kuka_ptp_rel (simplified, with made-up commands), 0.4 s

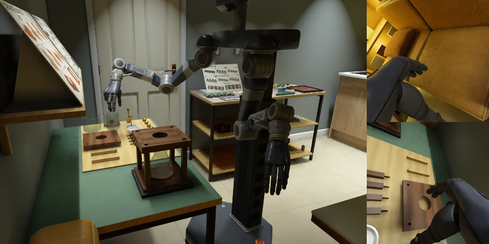R joints 50 59 -41 64 71 -93 -60, 557 -344 180, 0 1 -100, 56 83 1, 93, tips 15 -7 124, 24 101 126, 6 101 126, -10 40 66, -21 39 59. L joints 84 -6 -8 123 17 -84 -27, 223 481 87, 0 0 -100, -70 -72 0, 96, tips 15 12 123, 21 -106 124, 4 -106 125, -13 -107 122, -28 -104 102. Torso joints 614. Base. Camera 810 1046 547, -41 -86 -32, -90 43 0

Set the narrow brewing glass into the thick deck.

R: PTP_REL {A1 1.25, A2 3.58, A3 2.71, A4 -15.42, A5 -1.03, A6 3.14, A7 -9.93}
R: GRIP(93.1)
